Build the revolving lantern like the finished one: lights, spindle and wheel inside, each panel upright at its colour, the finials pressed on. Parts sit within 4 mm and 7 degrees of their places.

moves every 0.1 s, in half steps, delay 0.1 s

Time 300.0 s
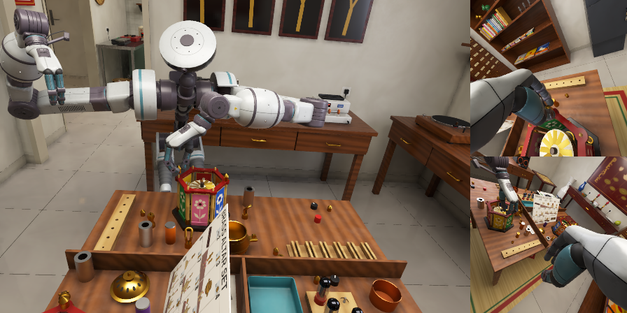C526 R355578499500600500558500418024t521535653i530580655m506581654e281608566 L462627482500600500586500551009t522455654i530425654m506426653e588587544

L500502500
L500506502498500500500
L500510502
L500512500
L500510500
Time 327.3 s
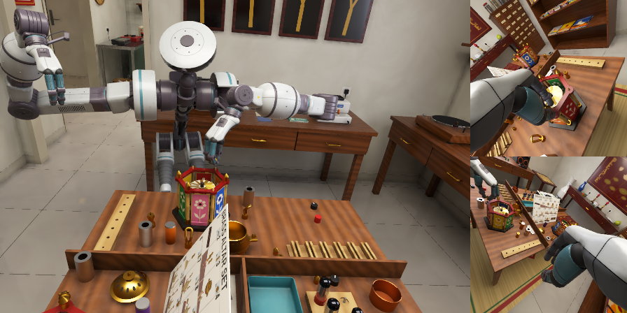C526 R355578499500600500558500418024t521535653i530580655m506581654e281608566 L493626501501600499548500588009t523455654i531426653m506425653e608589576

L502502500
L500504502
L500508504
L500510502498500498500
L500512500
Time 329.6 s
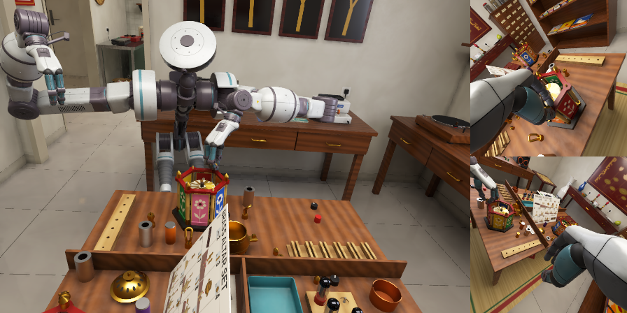C526 R355578499500600500558500418024t521535653i530580655m506581654e281608566 L493631502502600499548500588011t523455654i531426654m506424654e609592576

Lt500501500i500499500m500499500
Lt500502500i500497500m500498500
Lt500508499i500493500m500493500
Lt499509499i499492500m500493500
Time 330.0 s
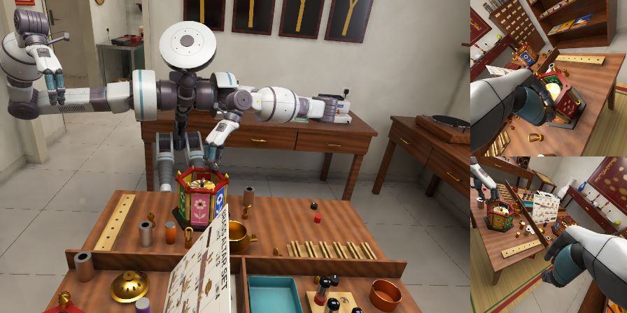C526 R355578499500600500558500418024t521535653i530580655m506581654e281608566 L493631502502600499548500588014t523457654i531423654m506422653e609592576

Lt499507500i499495501m500496501
Lt499503500i499499501
L500496500i500501501m500502501
L500490500i500502500
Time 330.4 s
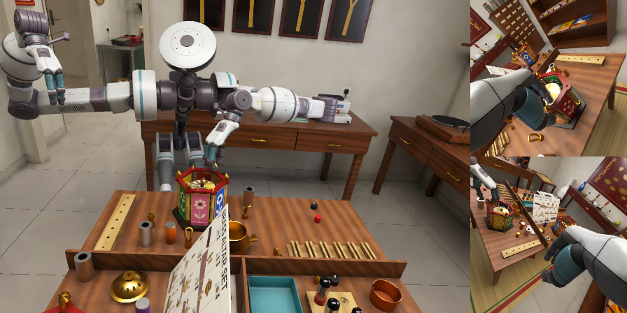C526 R355578499500600500558500418024t521535653i530580655m506581654e281608566 L493631502502600499548500588028t522465653i530417655m506417654e609592576

L500480498m500502500
L502470498
L502476498m500501500
hold
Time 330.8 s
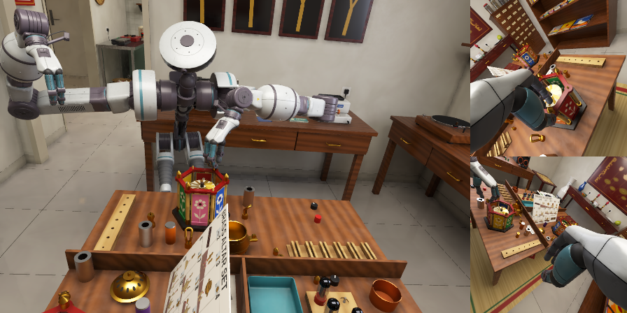C526 R355578499500600500558500418024t521535653i530580655m506581654e281608566 L494627502501600498548501588026t522465653i530419655m506419655e608590576

hold
L500500500i500501500m500501500
Lt500496500i500504500m500505500
Li500505500m500505500
Lt500496500i500505500m500505500
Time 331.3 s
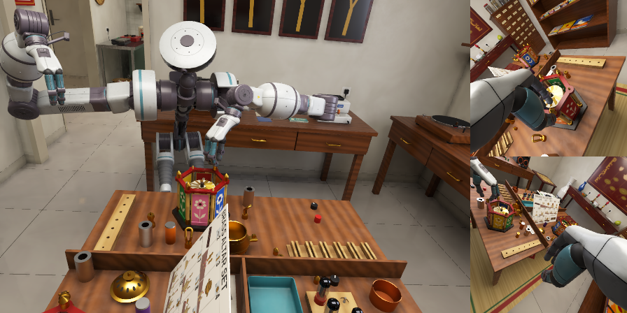C526 R355578499500600500558500418024t521535653i530580655m506581654e281608566 L494626501502600499548500588021t522463653i530421655m506422655e608590576

Lt500496500i500505500m500505500
Lt500496500i500505500m500505500
Lt499496500i500505500m500505500
Lt499496500i500505500m500505500
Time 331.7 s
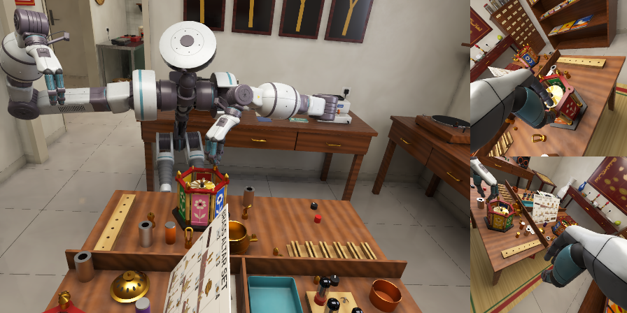C526 R355578499500600500558500418024t521535653i530580655m506581654e281608566 L494626501502600499548501588010t522458653i530427655m506428655e608590576

Lt500496500i500505500m500505500
Lt500496500i500505500m500505500
Lt500496500i500505500
L500506500t500496500
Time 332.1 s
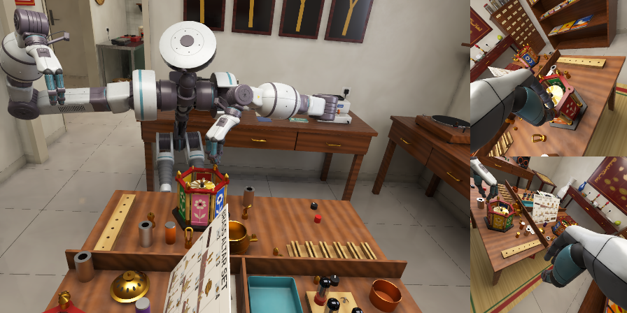C526 R355578499500600500558500418024t521535653i530580655m506581654e281608566 L494626501502600499548501588000t521454653i530433655m506434655e608590576

L500514500t500495500
L500518500t501494498i500505498m500503499
L500518500t502485494i499512495m500507497
L500522500t501490496i499509497m500504499
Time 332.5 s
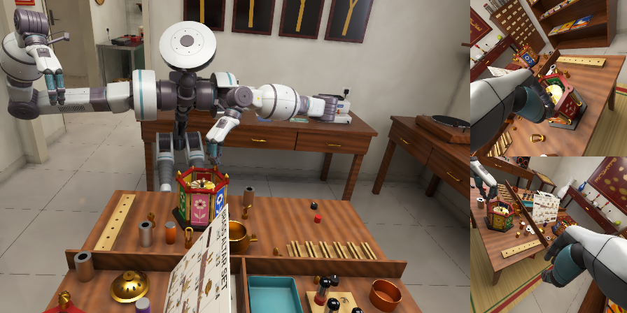C526 R355578499500600500558500418024t521535653i530580655m506581654e281608566 L493628501501600498548501588000t522451653i530435655m506437654e609591576

L500528500t500496498i499505498m501500500
L502528500m500499501
hold
hold
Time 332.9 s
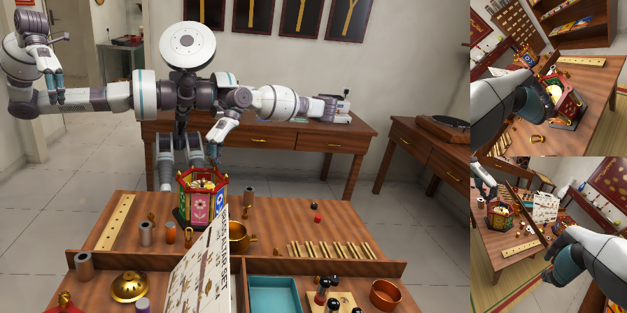C526 R355578499500600500558500418024t521535653i530580655m506581654e281608566 L493629501501600497548502588000t521451652i530435655m506441652e609592576

hold
Lt501494499i500507498m500498501
hold
Lt501496499i499506498
L502518500t500497500i499504499m500499501
L502496500t500499500i500501500m500500501
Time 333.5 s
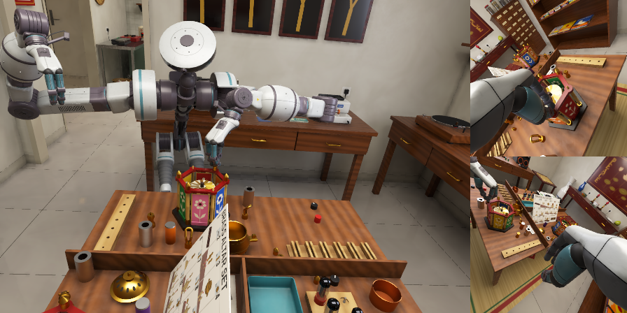C526 R355578499500600500558500418024t521535653i530580655m506581654e281608566 L493629501501600498548502588000t521450652i530435655m506440652e609592576

L504470498t500501500i500500499m500500499e498478500
L507448489i500500499m500500499e498470500
L517440479500502500500t500505500i500494500m500493500e502472506
L539460455500504500500t500509501i500492500m500488502e505494510
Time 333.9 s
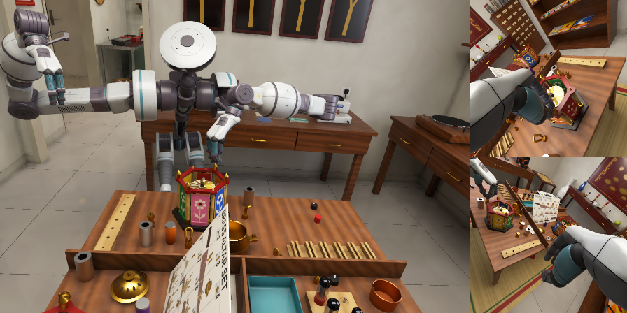C526 R355578499500600500558500419024t521535653i530580655m506581654e281608566 L495622500501600498548501588000t521451652i530434655m506439652e608587576

L561484430502506500500t500513501i500489500m500485502e507510512
L578504409502508502500t500513501i500489500m500486502e507518512
L584512400500508502500t500513500i499489500m500487501e505518508
L588518400500510500500t500507500m500492500e502522500
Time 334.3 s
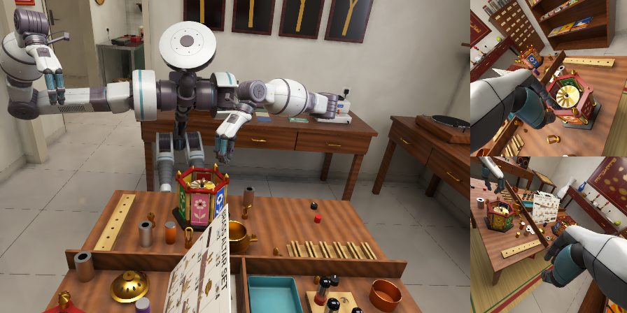C526 R355578499500600500558500418024t521535653i530580655m506581654e281608566 L508619486501600500553500585023t521465653i530421655m506422654e609590578

L586518400500510500500e497520490
L586518400500510500500t500499500i500499500
L586516400498512500500
L586518400498512500500
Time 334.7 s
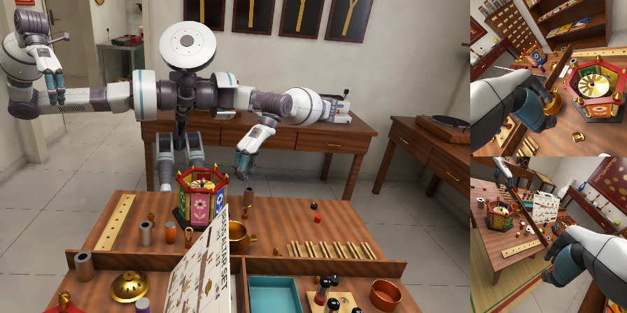C526 R355578499500600500558500418024t521535653i530580655m506581654e281608566 L526622466500600500559500581033t521469653i530416655m506416654e608594574

L586522400498510500500e479514459
L584530402500510498500e477512457
L576542409500508498500e475518456
L561562426500508500500e477530461
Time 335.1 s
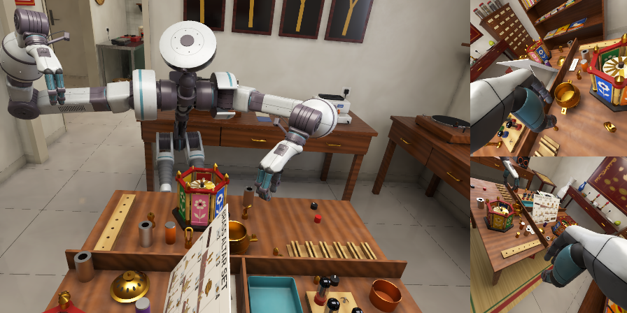C526 R355578499500600500558500418024t521535653i530580655m506581654e281609566 L544627446499600501565500576032t521468653i530416655m506416654e603598565

L546572445498506500500e482532471
L526572470e491530487
L509560487498502498500
L500534498
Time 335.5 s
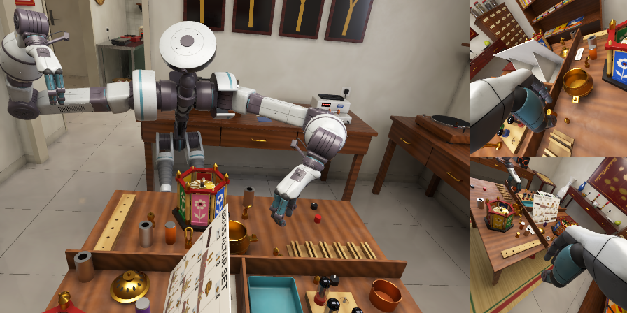C526 R355578499500600500558500419024t521535653i530580655m506581654e281608566 L552642437499600501568500573032t521468653i530416655m506416654e601604561

hold
L500500500
hold
hold
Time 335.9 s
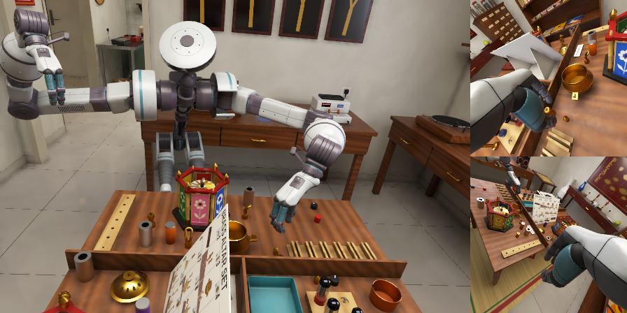C526 R355578499500600500558500418024t521535653i530580655m506581654e281608566 L552644437500600500568500573032t521468653i530416655m506416654e601605561

hold
L494512504500508500500
L491526509500518498500
L491540509500520498500
L494548506500516500500
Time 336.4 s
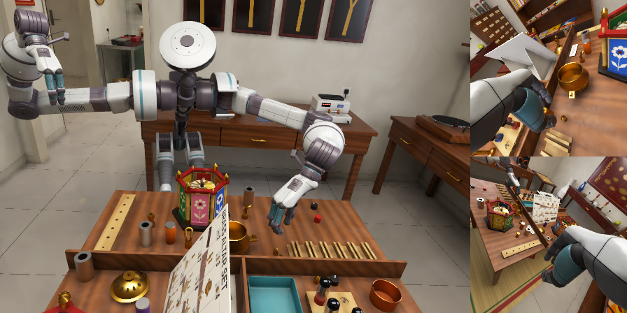C526 R355578499500600500558500418024t521535653i530580655m506581654e281608566 L551649438501600500575500566032t521468653i530416655m506416654e600607560

L498562504e498524500
L500576502500504500500e498528502
L502580500e498530504
L500578500
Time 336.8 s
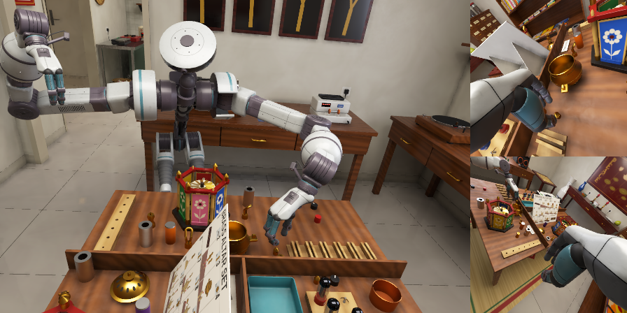C526 R355578499500600500558500418024t521535653i530580655m506581654e281608566 L551663438500600500578500563032t521468653i530416655m506416654e600613561

L500562500
L500546500
L500522500
hold
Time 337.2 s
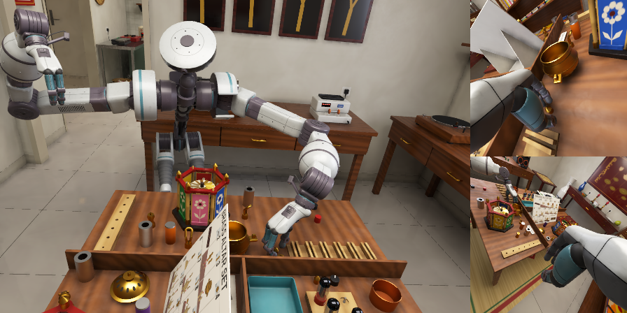C526 R355578499500600500558500418024t521535653i530580655m506581654e281608566 L551673438500600500578500563032t521468653i530416655m506416654e599618561

hold
L500500500
Lt500496500i500503500m500503500
Lt500495500i501504500m500504499
Lt500495500i501504500m500504499
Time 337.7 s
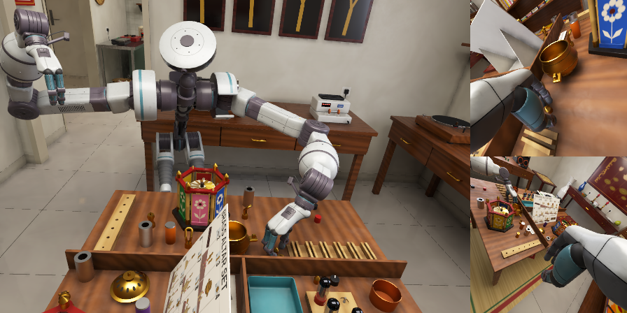C526 R355578499500600500558500418024t521535653i530580655m506581654e281608566 L551673438500600500578500563027t521466653i530418655m506418654e599618561

Lt500495500i501504499m500504499
Lt501494500i500505499m500504499
Lt501494499m500504499
Lt501494499i500504499m500504499
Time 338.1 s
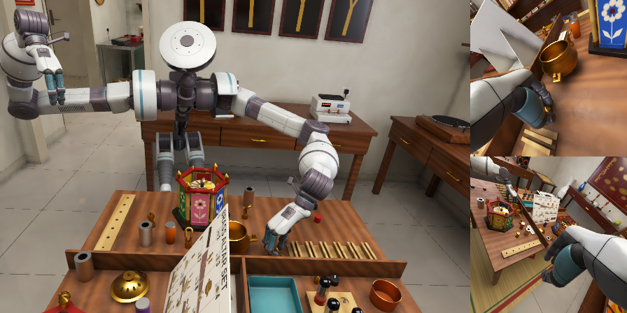C526 R355578499500600500558500418024t521535653i530580655m506581654e281608566 L551673438500600500578500563015t522459653i530424654m506423653e599618561

Lt501494499i500504499m500504499
Li500504499m500504499
Lt499495500
hold
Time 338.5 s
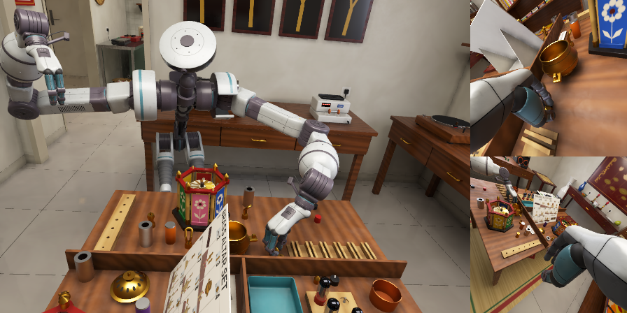C526 R355578499500600500558500418024t521535653i530580655m506581654e281608566 L551673438500600500578500563010t523456653i531426653m505426652e599618561

Lt498494499i500502500
Lt499491498
L500498500
L500478500
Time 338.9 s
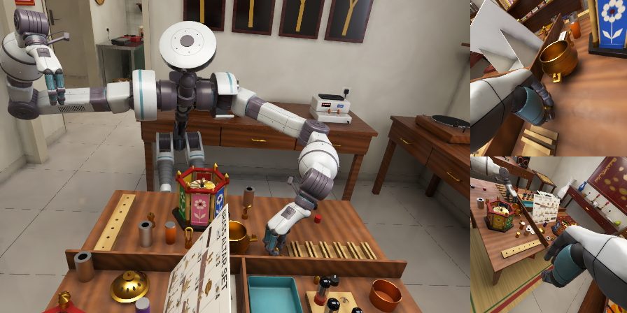C526 R355578499500600500558500418024t521535653i530580655m506581654e281608566 L551673438500600500578500563009t522455654i531426654m505425653e599618561

L496452502
L479420509500502500500e506462500
L457404521500504500500e506456498
L432398535500506500500e506454500
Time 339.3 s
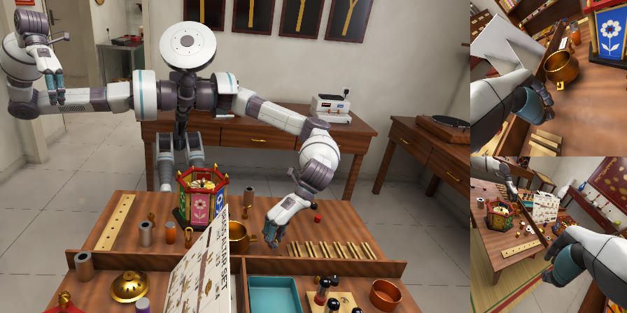C526 R355578499500600500558500418024t521535653i530580655m506581654e281608566 L546659440500600499578500562009t522454654i531426654m505425653e600612561

L411408544502506500500e504460500
L399416551502508500500e500464494
L393422551500510502500e495466488
L393422553500510502500
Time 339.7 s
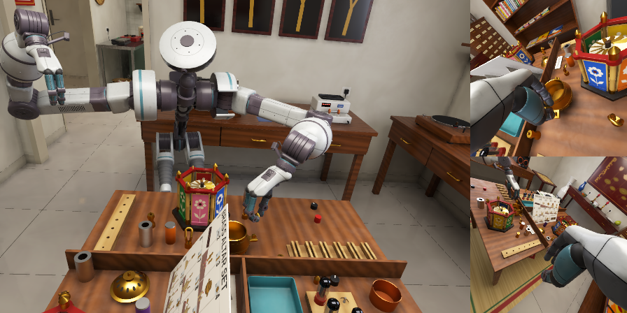C526 R355578499500600500558500418024t521535653i530580655m506581654e281608566 L527641449501600499582500558009t522454654i531426654m505425653e601604561

L393424553502508502500
L395426553502508502500
L399432549502508502500e482466475
L413452542e485470479
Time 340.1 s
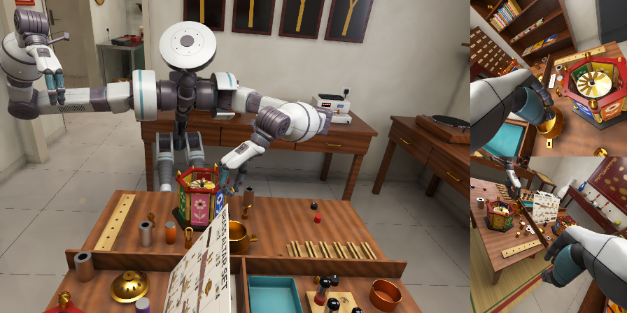C526 R355578499500600500558500418024t521535653i530580655m506581654e281608566 L505626459500600500585500553009t522454654i531426654m505425653e598597556

L430474535500504500500
L455508523
L479526509
L494526502
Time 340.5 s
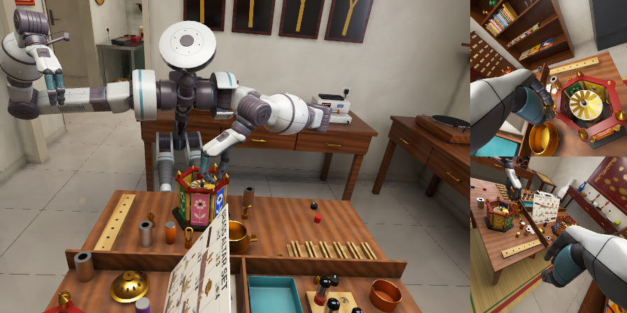C526 R355579499500600500558500418024t521535653i530580655m506581654e281608566 L495625464501600500586499552009t522454654i531426654m505425653e596596553

hold
L500500500500500502500
hold
hold
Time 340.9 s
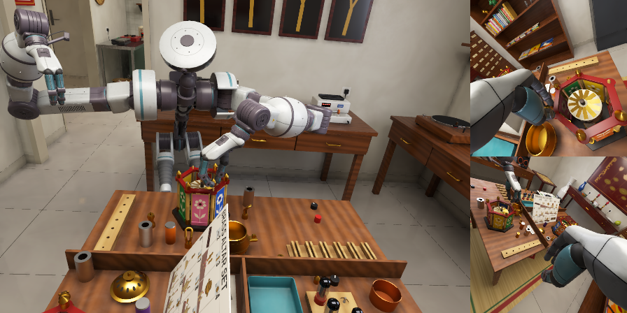C526 R355578499500600500558500418024t521535653i530580655m506581654e281608566 L494627464500600500586500552009t522454654i531426654m505425653e596597553

hold
L502502502
L502502504
L502502506
L502504506500500502500
L500506504
